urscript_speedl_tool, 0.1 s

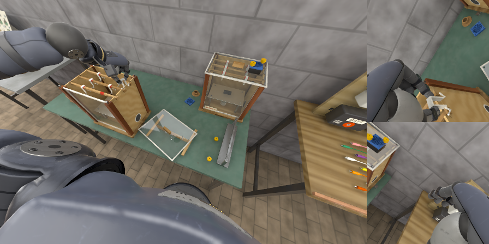R 491 144 219, 0 100 0, 36 0 93, 96, tips 15 -12 123, 21 106 124, 4 106 125, -13 107 122, -28 104 102. L -254 326 433, -26 95 17, -55 0 -84, 6, tips 15 -31 124, 16 -59 126, 7 -45 63, -10 -43 56, -22 -42 51. Base. Head 21 56. Camera 1419, 0 83 55, 100 0 0

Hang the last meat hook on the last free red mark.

speedl(in_tool([0.000, 0.000, 0.000, 0.00, 0.00, 0.00]), a=5) # right
rq_move(0) # right
set_thumb([0.000, 0.000, 0.000]) # right
set_index([0.000, 0.000, 0.000]) # right
set_middle([0.000, 0.000, 0.000]) # right
set_ring([0.000, 0.000, 0.000]) # right
set_little([0.000, 0.000, 0.000]) # right
speedl(in_tool([-0.190, 0.118, 0.062, -0.12, 0.01, -0.39]), a=5) # left
rq_move(255) # left
set_thumb([0.000, 0.000, 0.000]) # left
set_index([0.000, 0.000, 0.000]) # left
set_middle([0.000, 0.000, 0.000]) # left
set_ring([0.000, 0.000, 0.000]) # left
set_little([0.000, 0.000, 0.000]) # left
set_base([0.000, 0.000, 0.00])
set_head([0.00, 0.00])
